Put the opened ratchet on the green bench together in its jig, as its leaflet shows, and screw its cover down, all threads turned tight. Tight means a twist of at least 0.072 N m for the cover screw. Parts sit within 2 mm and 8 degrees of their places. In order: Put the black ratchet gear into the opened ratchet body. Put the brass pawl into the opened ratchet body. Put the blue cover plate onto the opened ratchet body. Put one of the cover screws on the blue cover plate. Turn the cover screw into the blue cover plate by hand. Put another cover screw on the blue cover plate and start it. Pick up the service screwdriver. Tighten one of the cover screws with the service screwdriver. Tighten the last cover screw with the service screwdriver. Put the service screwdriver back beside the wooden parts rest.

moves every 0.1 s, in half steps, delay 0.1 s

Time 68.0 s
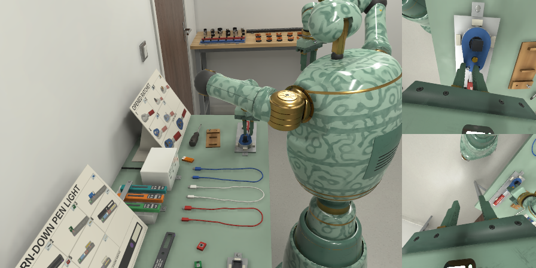C531 R601641599500600500420500440045e670586622 L537710588500600500402500519017e496622538

L501498498500458500500
L498498499500474500500
L501500498500486500500
L501500498
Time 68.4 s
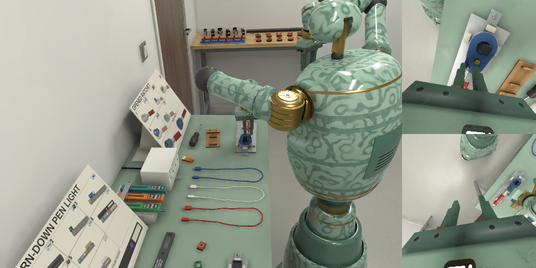C531 R601641599500600500420500440045e670586622 L536709587500600500400500497017e497620538

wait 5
L500500500
L501500503500502500483
hold
hold
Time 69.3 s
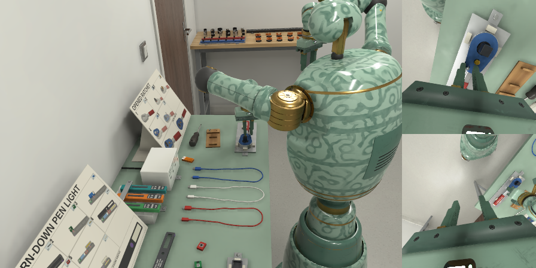C531 R601641599500600500420500440045e670586622 L537710588500600500400500496008e497620538

hold
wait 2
L500500500500508500500
L500500500500522500500
L500500500500542500500
